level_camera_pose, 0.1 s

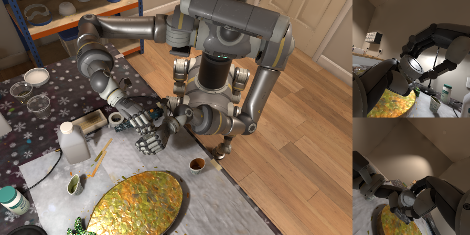R -49 711 494, 42 82 -40, 63 -57 -52, 38, tips 15 15 104, 17 66 105, 2 64 105, -11 58 102, -23 60 92. L -71 754 462, -90 29 -33, -15 50 85, 0, tips 13 -35 101, 17 -48 103, 4 -46 103, -10 -46 101, -23 -50 92. Camera 911, 5 79 61, 100 -7 0
R488678374542582460563443448038t500500500i500500500m500500500r500500500l500500500 L482689366410529467485550585000t500500500i500500500m500500500r500500500l500500500

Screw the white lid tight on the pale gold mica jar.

R488678374542582460566443452020t512535487i500477495m501487497 L482688365410529466484550585027t499519504i501487503m500486502r500486501l500491500
